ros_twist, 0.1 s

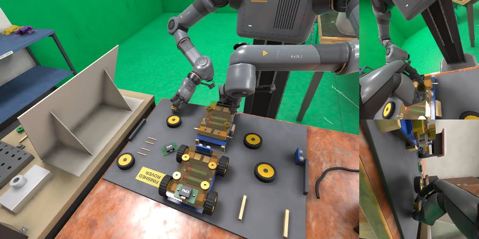R 474 -271 27, 38 -60 -70, 92 35 19, 10, tips 16 28 124, 25 65 125, 6 45 63, -14 43 56. L 455 -19 103, -4 -2 -100, 80 60 -4, 9, tips 16 -27 123, 25 -61 125, 6 -45 63, -14 -42 56. Camera 992 161 595, -56 -45 -69, -53 84 -12

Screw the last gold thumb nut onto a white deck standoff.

right_twist: {linear: {x: 0.002, y: 0.001, z: 0.011}, angular: {x: 0.00, y: 0.00, z: 0.00}}
right_gripper: {position: 0.015}
right_thumb: {thumb_x: -0.002, thumb_y: -0.027, thumb_z: -0.001}
right_index: {index_x: 0.000, index_y: 0.013, index_z: 0.000}
right_middle: {middle_x: 0.000, middle_y: 0.000, middle_z: 0.000}
right_ring: {ring_x: 0.000, ring_y: 0.000, ring_z: 0.000}
left_twist: {linear: {x: 0.000, y: 0.000, z: 0.000}, angular: {x: 0.00, y: 0.00, z: 0.00}}
left_gripper: {position: 0.000}
left_thumb: {thumb_x: 0.000, thumb_y: 0.000, thumb_z: 0.000}
left_index: {index_x: 0.000, index_y: 0.000, index_z: 0.000}
left_middle: {middle_x: 0.000, middle_y: 0.000, middle_z: 0.000}
left_ring: {ring_x: 0.000, ring_y: 0.000, ring_z: 0.000}
